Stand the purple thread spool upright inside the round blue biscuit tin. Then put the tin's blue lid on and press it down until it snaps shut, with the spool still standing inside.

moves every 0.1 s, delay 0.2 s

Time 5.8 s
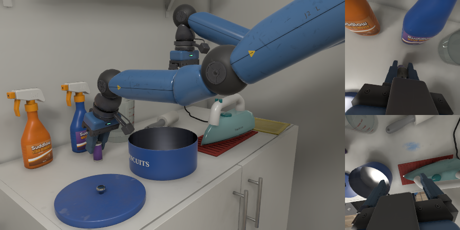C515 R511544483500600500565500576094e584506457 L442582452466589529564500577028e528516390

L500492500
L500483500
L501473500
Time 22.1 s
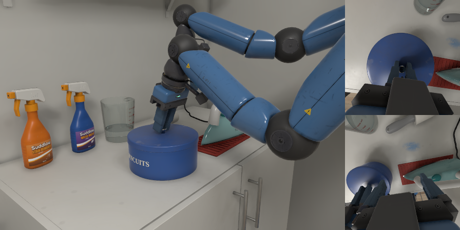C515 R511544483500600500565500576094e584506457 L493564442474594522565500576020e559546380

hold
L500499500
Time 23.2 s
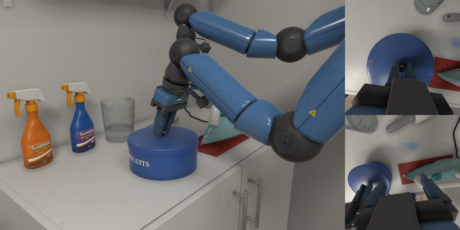C515 R512544483500600500565500576094e584506457 L493565442473593523565500576020e559546379

L500502500499500499516
L501501500
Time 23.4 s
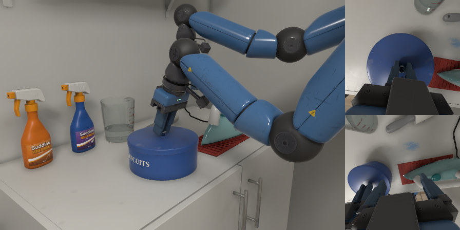C515 R512544483500600500565500576094e584506457 L493565442473593523565500576020e559546379

hold
hold
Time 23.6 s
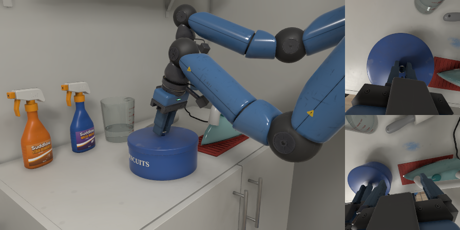C515 R511544483500600500565500576094e584507457 L493565442473594523565500576020e559546379

hold
hold
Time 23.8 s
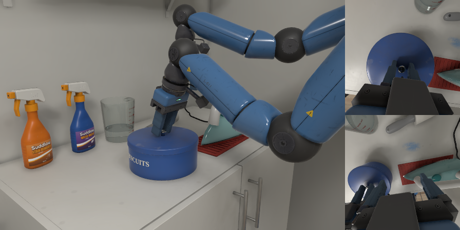C515 R511544483500600500565500576094e584507457 L493566442474594522565500576033e559546379

L500498500500500500513
L499491500
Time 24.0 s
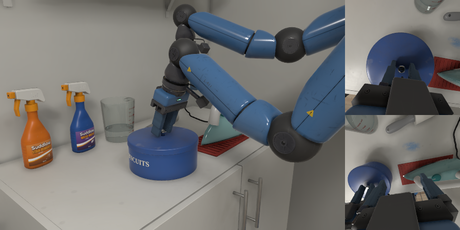C515 R511544483500600500565500576094e584506457 L493566442474594522565500576036e559546379

L499481501500500500521
L497471503
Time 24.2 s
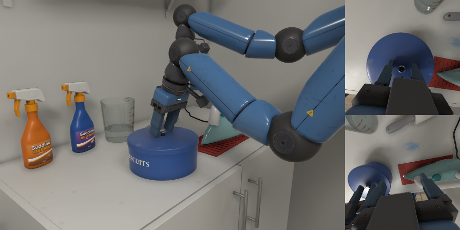C515 R511544483500600500565500576094e584506457 L493565442474594522565500576049e559546379

L494464505500500500518
L493466506
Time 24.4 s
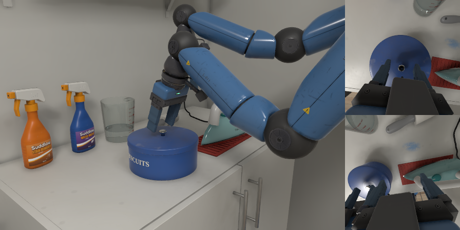C515 R511544483500600500565500576094e584506457 L493560443474594522565500576070e558545380

L494472506500500499504
L496481505
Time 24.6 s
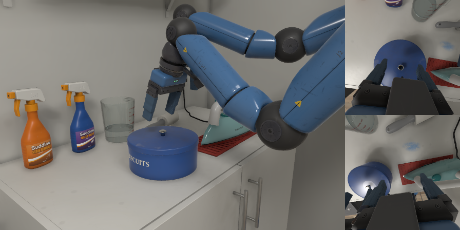C515 R511544483500600500565500576094e584506457 L491553444473594522565500576081e555542384

L497489503
hold
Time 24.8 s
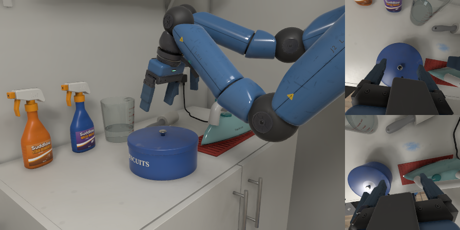C515 R511544483500600500565500576094e584506457 L490546445474594523565500576085e551539387

hold
hold
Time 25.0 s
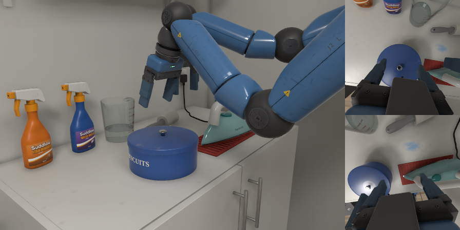C515 R511544483500600500565500576094e584506457 L489544446474594522565499576085e550537388

hold
hold
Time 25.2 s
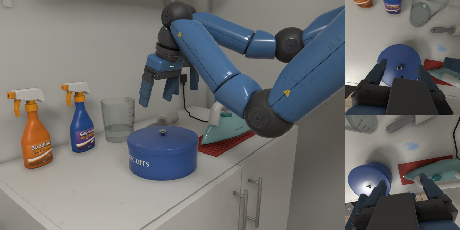C515 R511544483500600500565500576094e584506457 L489544446474594522565500576085e550537388

hold
hold
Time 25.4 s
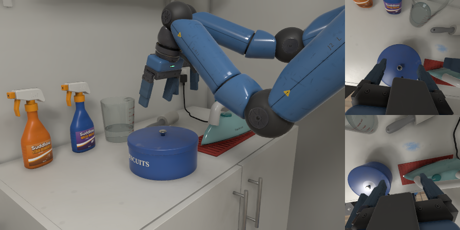C515 R511544483500600500565500576094e584506457 L489544446474594522565500576085e550537388

hold
hold
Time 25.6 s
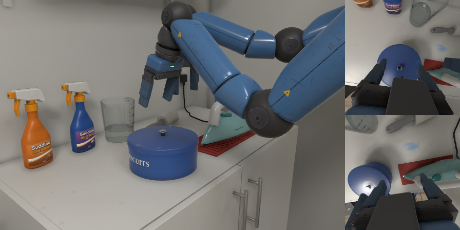C515 R511544483500600500565500576094e584506457 L489545446474594522565500576085e550537388

hold
hold
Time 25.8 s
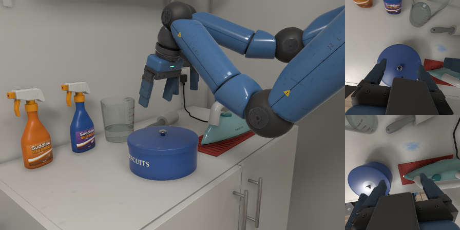C515 R511544483500600500565500576094e584506457 L489545446474594522565500576085e550537388

done
